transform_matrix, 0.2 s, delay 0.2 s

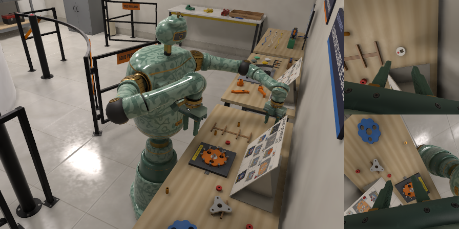R 402 -253 348, 1 0 -100, -100 6 -1, 42. L 547 342 145, -1 0 -100, 99 -14 0, 46. Base. Camera 877 -963 968, -53 65 -54, 76 65 4
right matrix: -0.058 -0.998 0.009 0.402 -0.998 0.058 -0.002 -0.253 0.002 -0.009 -1.000 0.348; gripper: 0.042
left matrix: 0.140 0.990 -0.006 0.547 0.990 -0.140 -0.005 0.342 -0.006 -0.005 -1.000 0.145; gripper: 0.046
base: 0.000 0.000 0.000

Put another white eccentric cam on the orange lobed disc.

right matrix: -0.058 -0.998 0.010 0.402 -0.998 0.058 -0.002 -0.253 0.001 -0.010 -1.000 0.348
left matrix: 0.087 0.996 -0.002 0.547 0.996 -0.087 -0.002 0.341 -0.002 -0.002 -1.000 0.063
